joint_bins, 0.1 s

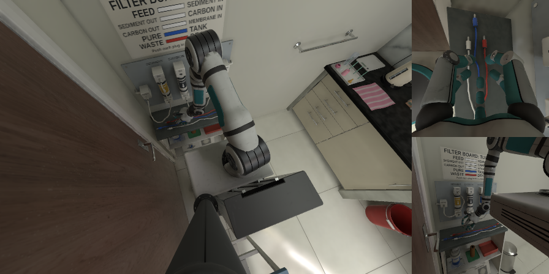R joints -8 59 117 -58 -38 120, 525 203 115, 30 57 -76, 66 -70 -27, 41, tips 0 -28 147, 27 -9 146, 17 23 147, -17 23 146, -27 -9 147. Torso joints 893. Base. Camera -4 170 1013, 34 -12 -93, -31 -95 0

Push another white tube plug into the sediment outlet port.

127 134 122 120 127 121 67 128 128 128 128 128 128 128 128 128 128 128 128 128 128 128 128 128 128 128
